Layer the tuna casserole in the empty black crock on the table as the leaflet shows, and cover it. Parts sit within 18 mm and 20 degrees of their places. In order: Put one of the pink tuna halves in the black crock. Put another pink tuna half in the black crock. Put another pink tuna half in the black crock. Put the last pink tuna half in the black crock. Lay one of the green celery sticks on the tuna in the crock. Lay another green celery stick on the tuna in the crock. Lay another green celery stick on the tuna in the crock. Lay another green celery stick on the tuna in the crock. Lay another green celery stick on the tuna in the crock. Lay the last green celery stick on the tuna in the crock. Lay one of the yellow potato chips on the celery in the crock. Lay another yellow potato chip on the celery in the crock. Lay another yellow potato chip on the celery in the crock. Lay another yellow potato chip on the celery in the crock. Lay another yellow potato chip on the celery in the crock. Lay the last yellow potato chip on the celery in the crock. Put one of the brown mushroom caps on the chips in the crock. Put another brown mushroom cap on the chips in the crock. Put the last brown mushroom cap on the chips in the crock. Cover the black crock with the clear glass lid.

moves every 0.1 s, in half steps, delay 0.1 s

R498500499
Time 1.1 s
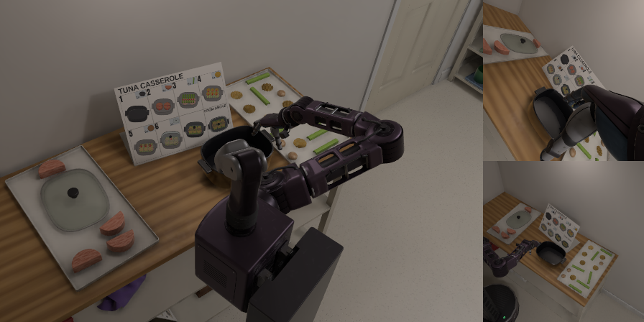C548 R536771519500600500421500561081t513490603i518589604m503590605r489590602l476588586e601709461

hold
Ri501500500r500491501l500498501
Rm501500500r500464495l502480506
Ri502500500m502500500r502446473l505455497
Rr502456456l506448474
Rr502478462l504466460
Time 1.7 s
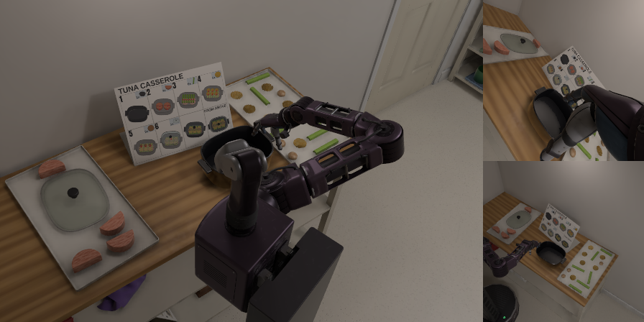C548 R536771519500600500421500561081t513490603i519589604m505590605r490544588l479555590e601709461

hold
Rr500500495l500500487
Rt500501500i500499500m500499500r500501496l500501495
R482506495t500511501i500492501m500489500
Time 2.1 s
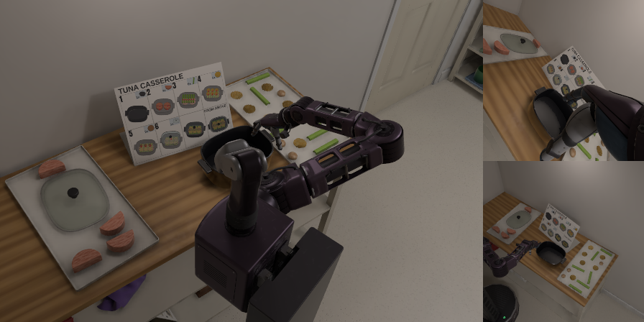C548 R536771519500600500421500561081t513490603i520589604m505589605r491533558l482533552e601709461

R459514489
R432526481t500508501i500493501m500495500r500500499
R410536473i500499500m500499500e473516564
R397542468t500507501i500496501m500497500r500500498e466544581
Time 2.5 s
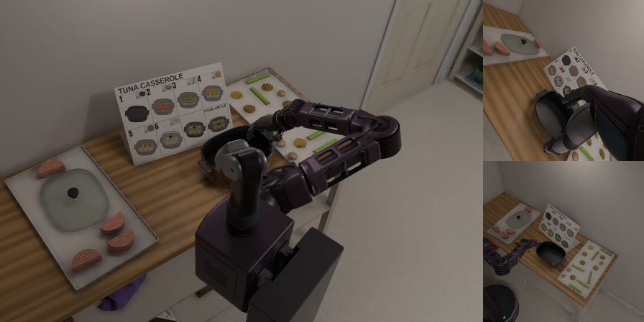C548 R527774516500600500421500561068t513500604i520580605m505580605r491534556l482533550e597709470

R393544470t500501500i500498500m500498500r500500499
R391544470t500499500
R392542468
R392542468
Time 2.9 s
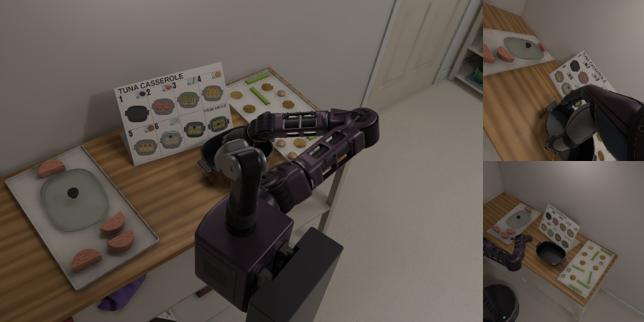C548 R503785509500600500421500561065t513501605i520578606m505579605r491534555l482533550e586723488

R392542468
R392542468
R392544468
R394544467500502500500
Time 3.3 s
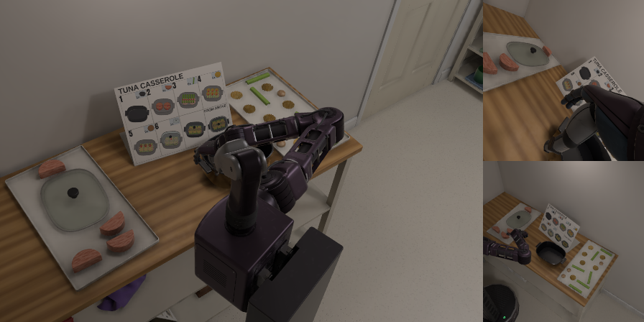C548 R482793503500600500421500562066t513500605i520578606m505579605r491534555l482533550e566740503

R394544467
R396542467
R396542467
R396542467e389552498
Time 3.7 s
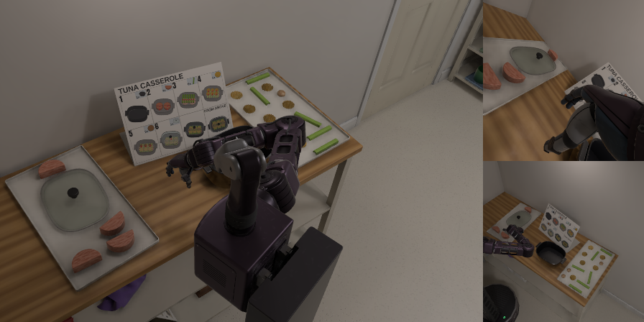C548 R460802496500600499422501562066t513500605i520578606m505579605r491534555l482533550e542755507

R396542467e388534494
R394542467e388524488
R396542467e393526478
R396542467
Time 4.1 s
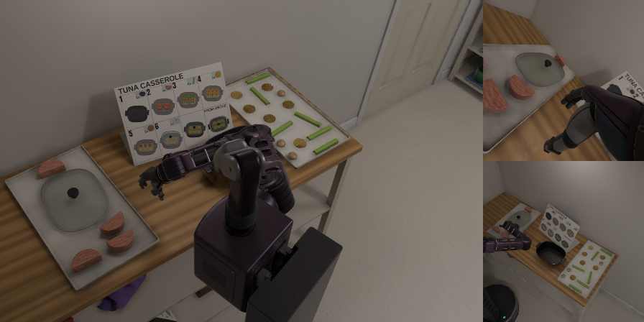C548 R439811490501600500422501562066t513500605i520578606m505579605r491534555l482533550e519762504

R397542468
R401546469
R405550470
R424554475
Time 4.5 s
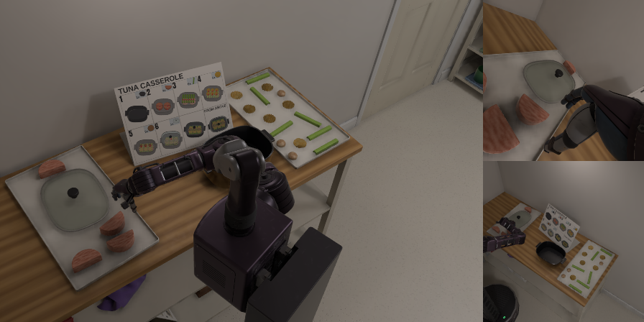C548 R420820484501600499422501562066t513500605i520578606m505579605r491534555l482533550e499768494

R449554484
R475540493
R493518498
hold
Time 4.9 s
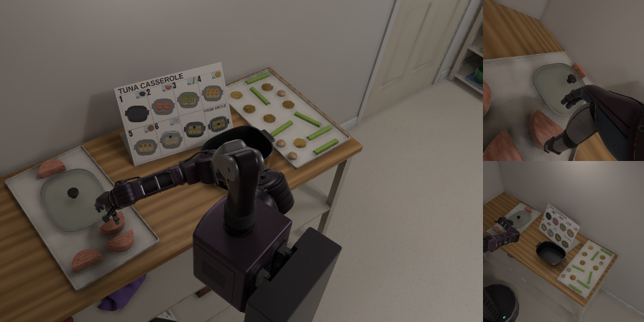C548 R411829481500600500422501562066t513500605i520578606m505579605r491534555l482533550e493772488

hold
hold
hold
hold
hold
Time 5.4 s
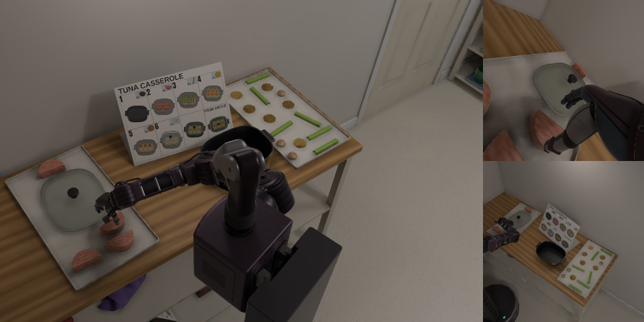C548 R411829481500600500422500562066t513500605i520578606m505579605r491534555l482533550e493772488

R501498496e496494501
hold
hold
hold
R501504498
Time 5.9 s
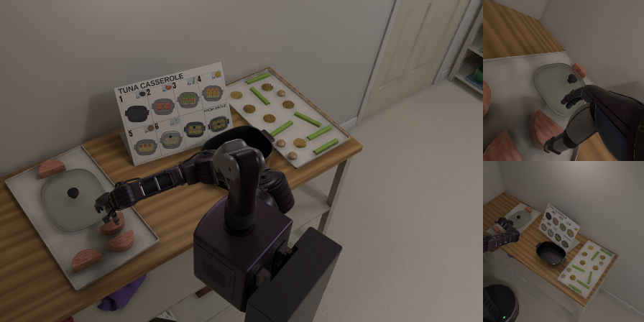C548 R411829481500600500422500562066t513500605i520578606m505579605r491534555l482533550e493771488

R506528498502500499500
R508554500
R508558498
R503546497
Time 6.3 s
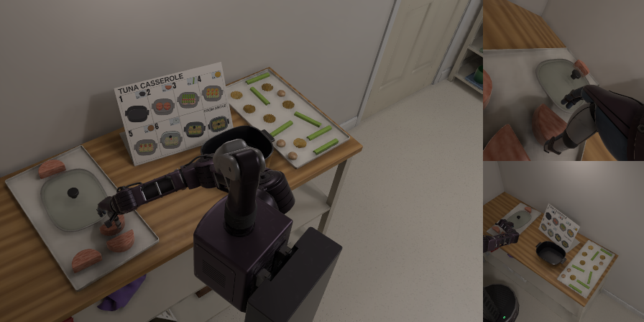C548 R412839482500600500422500562066t513500605i520578606m505579605r491534555l482533550e494775485

R501532498
R501524498
hold
hold
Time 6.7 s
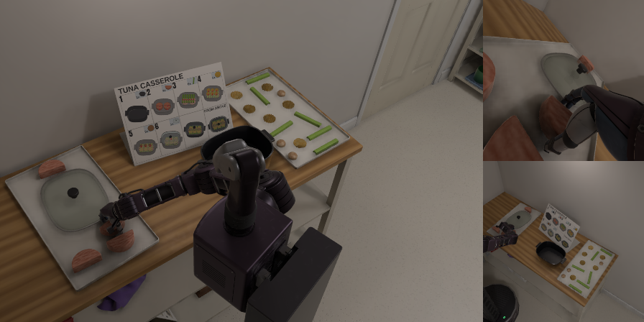C548 R412843482500600500422500562066t513500605i520578606m505579605r491534555l482533550e493777483

hold
Rt500503500i500496500m500495500
hold
Ri500496500m500495500
Rt500503500i500496500m500495500
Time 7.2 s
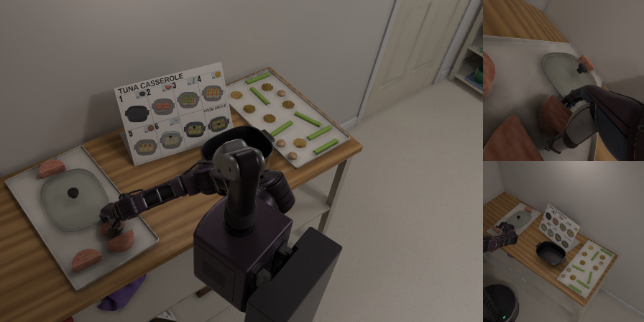C548 R412843482500600500422500562058t513503605i520574606m505574605r491534555l482533550e493777483

Rt500503500i500496500m500495500
Ri500496500m500495500
R499500498t500498500i500496500m500495500
Ri500496500m500495500
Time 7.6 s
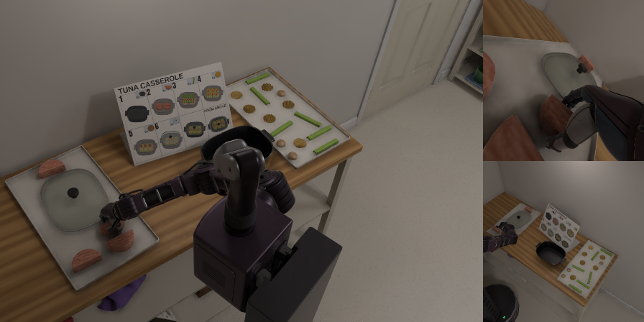C548 R412843482500600500422500562052t513504605i520570606m505568605r491534555l482533550e493777483

Ri500496500m500495500
Ri500495500m500495500
Rt500498500i500495500m500495500
Ri500495500m500495500
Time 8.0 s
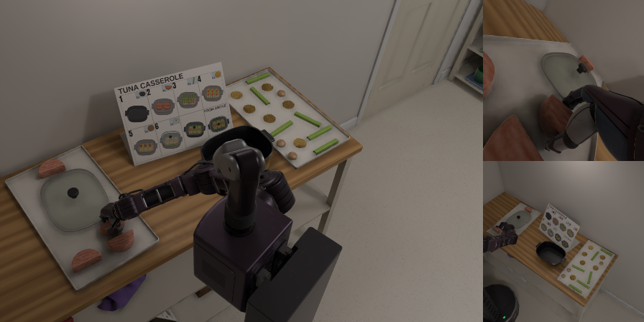C548 R412843482500600500422500562049t513502605i520564606m505562605r491534555l482533550e493777483

Ri500495500m500495500
Rt500498500i500494500m500500499
Ri500494500m500502500
Ri500494500
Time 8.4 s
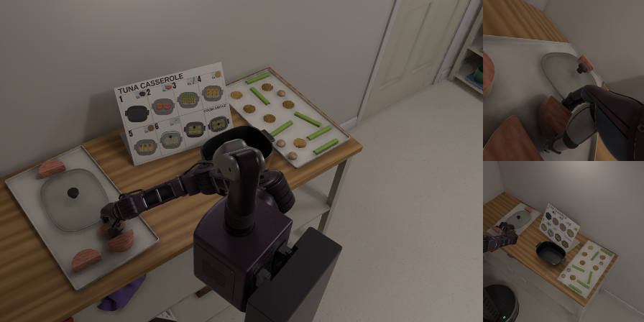C548 R412843482500600500422500562047t512500605i520558606m505560605r491534555l482533550e493777483

Rt500501500i500498499m500498500
Rt501508501i500497499m500495499r500500499l500500499
Rt501515501i499495498m500492498r500500497l501500498
Rt501516500i499493498
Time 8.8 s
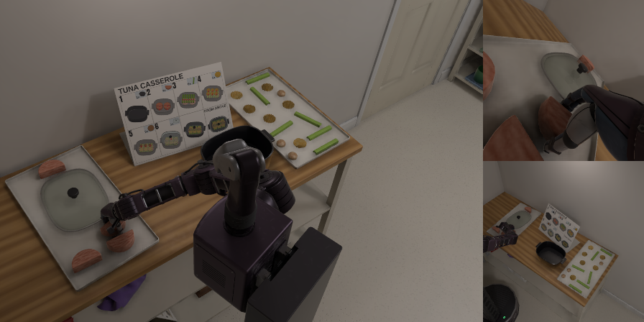C548 R412843482500600500422500562043t513502605i520557605m505558605r492534554l482533549e493777483

Ri499492498m500494498l501500498
Rt500512500i499491498r500500498l500500498
Rr500500498
Rr500500498l500500498
hold
Rr500500498l500501498
R501490496
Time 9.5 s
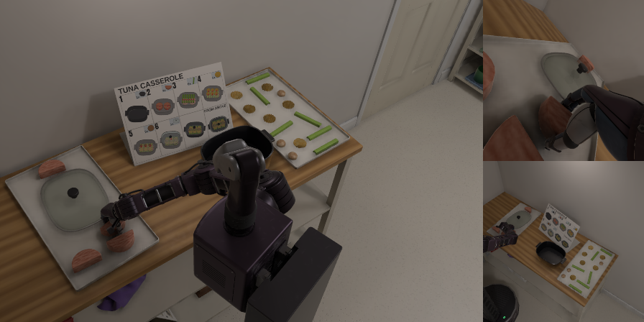C548 R412843482500600500422500562041t513503605i520556605m505557605r492533550l482534545e493777483

R501480496
R499466498i499492498r500501499l500501498e501482516
R502452501
R517434509500502500500
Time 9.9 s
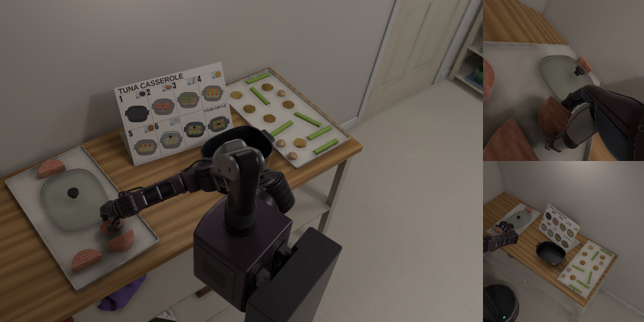C548 R413835482500600500422500562041t512503605i520556605m505557605r492534548l482535543e494774486

R535422521500504500500
R560430538500506500500r500501499
R580450551499506498500e573468555
R593464560499508498500e587468553
